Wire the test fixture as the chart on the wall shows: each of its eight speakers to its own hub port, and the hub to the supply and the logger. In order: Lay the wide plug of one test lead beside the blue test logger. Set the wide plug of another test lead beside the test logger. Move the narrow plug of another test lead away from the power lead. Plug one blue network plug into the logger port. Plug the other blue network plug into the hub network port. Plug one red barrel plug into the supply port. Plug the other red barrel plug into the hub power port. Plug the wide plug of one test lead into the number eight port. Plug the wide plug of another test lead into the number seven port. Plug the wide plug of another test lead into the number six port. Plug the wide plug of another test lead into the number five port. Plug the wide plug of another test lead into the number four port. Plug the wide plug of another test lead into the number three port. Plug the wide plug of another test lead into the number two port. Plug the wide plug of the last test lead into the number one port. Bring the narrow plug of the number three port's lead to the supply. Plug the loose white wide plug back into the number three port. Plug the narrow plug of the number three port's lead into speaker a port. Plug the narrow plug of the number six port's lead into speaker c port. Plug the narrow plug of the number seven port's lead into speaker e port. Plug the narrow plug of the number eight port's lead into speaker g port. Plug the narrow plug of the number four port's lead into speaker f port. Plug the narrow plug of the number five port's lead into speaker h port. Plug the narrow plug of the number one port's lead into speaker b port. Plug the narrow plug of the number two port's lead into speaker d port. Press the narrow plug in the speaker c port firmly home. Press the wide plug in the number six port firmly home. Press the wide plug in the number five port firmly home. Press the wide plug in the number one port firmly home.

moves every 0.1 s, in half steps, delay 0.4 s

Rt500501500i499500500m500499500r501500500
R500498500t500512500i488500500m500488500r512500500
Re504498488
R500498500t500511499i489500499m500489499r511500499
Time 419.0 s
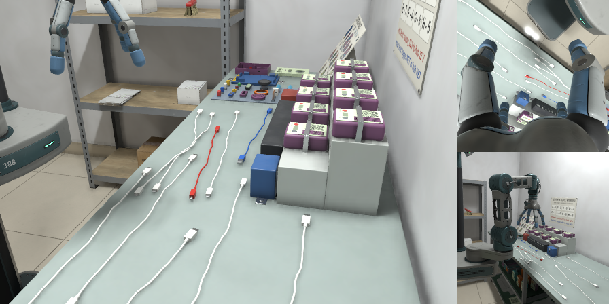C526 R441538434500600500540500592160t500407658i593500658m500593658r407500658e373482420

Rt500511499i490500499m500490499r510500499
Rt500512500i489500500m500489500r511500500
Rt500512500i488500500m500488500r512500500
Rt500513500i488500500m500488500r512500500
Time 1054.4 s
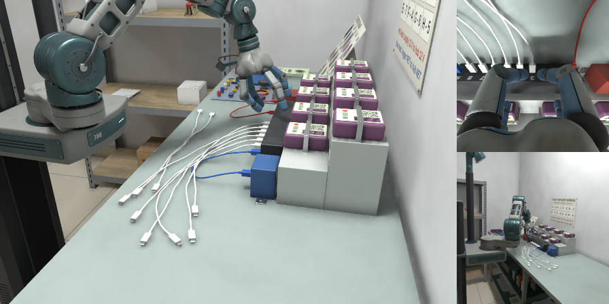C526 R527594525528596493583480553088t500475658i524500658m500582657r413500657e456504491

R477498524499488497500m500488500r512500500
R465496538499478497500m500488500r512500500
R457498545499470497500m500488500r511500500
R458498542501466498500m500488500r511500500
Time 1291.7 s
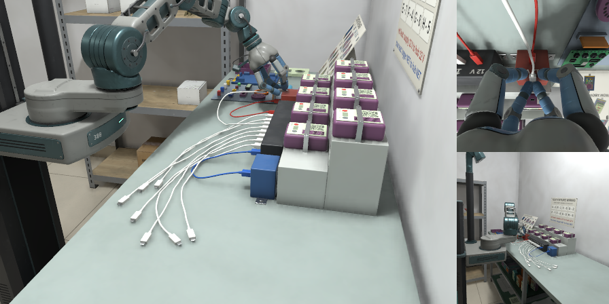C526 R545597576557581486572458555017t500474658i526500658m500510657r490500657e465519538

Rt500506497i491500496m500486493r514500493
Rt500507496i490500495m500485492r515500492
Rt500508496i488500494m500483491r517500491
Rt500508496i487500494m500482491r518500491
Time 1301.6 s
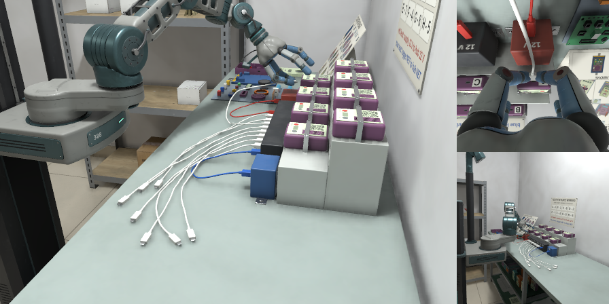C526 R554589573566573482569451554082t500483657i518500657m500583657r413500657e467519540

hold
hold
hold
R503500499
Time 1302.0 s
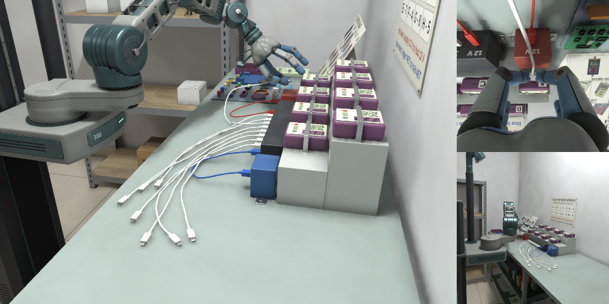C526 R550589574566573482569451554082t500483657i518500657m500583657r413500657e464517541

R508500497501500503500
R516498495502500505500e513510493
R519498494e513512496
R519498494501500503500e511502497
R515498497501500503500e510502498
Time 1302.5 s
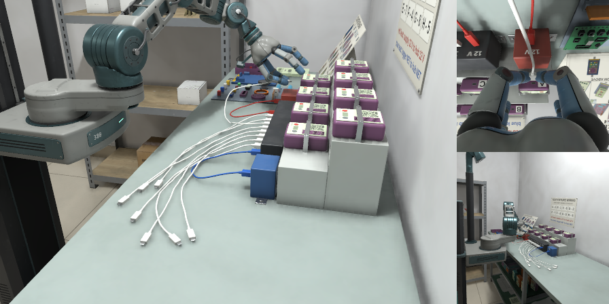C526 R550589574565573482569451553082t500483657i518500657m500583657r413500657e464518541

R513498497
R508500497
hold
hold
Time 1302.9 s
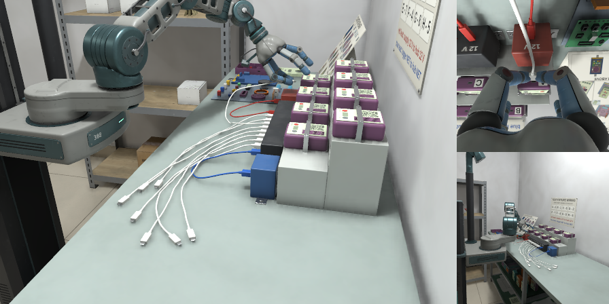C526 R554588573563575483571453553082t500483657i518500657m500583657r413500657e467519540

hold
R504498497
R506498496
R508498497
R507500499
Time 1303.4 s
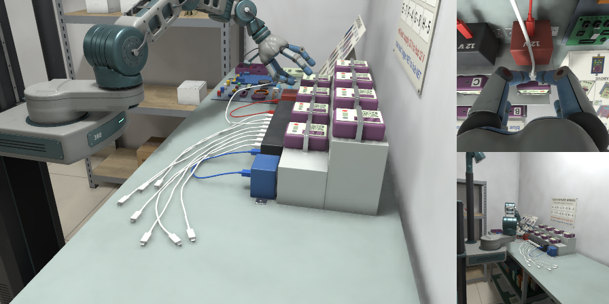C526 R555588573563576483571453553082t500483657i518500657m500583657r413500657e468520540

R507500499
R506500496
R504498497
hold
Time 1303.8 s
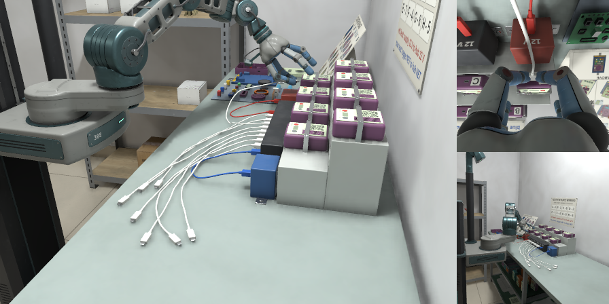C526 R556588573563576483571453553082t500483657i518500657m500583657r413500657e468520540

hold
hold
R501500498
R503500499
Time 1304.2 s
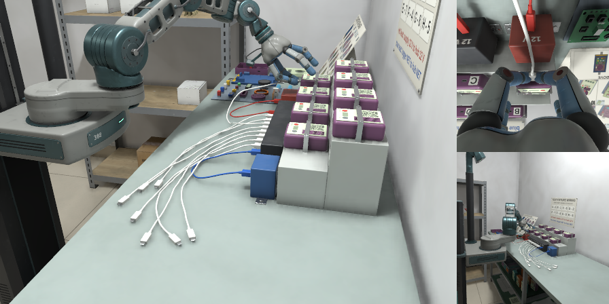C526 R557588572563576483571453553080t500484657i517500656m500583657r413500657e469520540

R506500496
R511500497
R514500494
R515500492
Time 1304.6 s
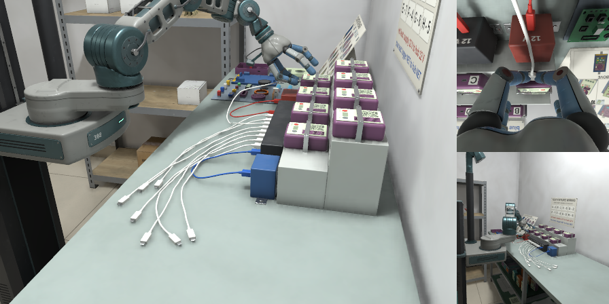C526 R558588572563576483571453553082t500482657i517500656m500583657r413500657e469520540

R516500490
R516500490
R516500490
hold
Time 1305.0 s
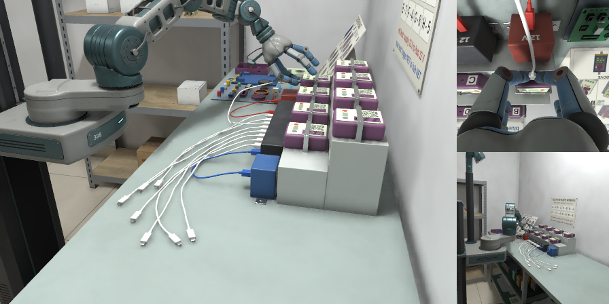C526 R558588572563576483571453553083t500481658i517500656m500583657r413500657e470520540

hold
R512502490
R509502491
R505502494
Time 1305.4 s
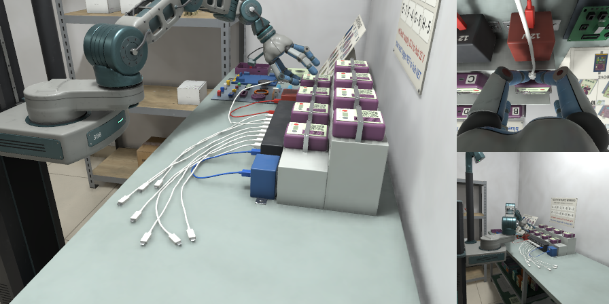C526 R559588572563576483571454553083t500481658i517500656m500583657r413500657e470520540

R502502496
R502500496
R500500496
R500500496
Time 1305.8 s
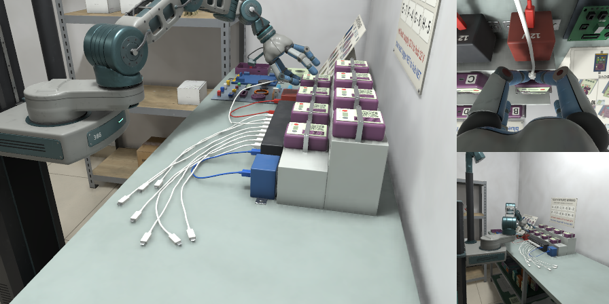C526 R559588572563576483571453553083t500481658i517500656m500583657r413500657e470520540

hold
hold
R501500498t500487499i507500499
Rt500490497
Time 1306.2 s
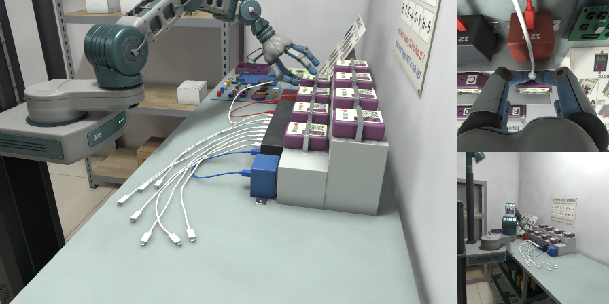C526 R558588572563576483571453553083t500481658i517500656m500583657r413500657e469520540

R500500496t500490497i507500499
Rt500495500i509500500
Rt500500502i504500502
Rt500503502
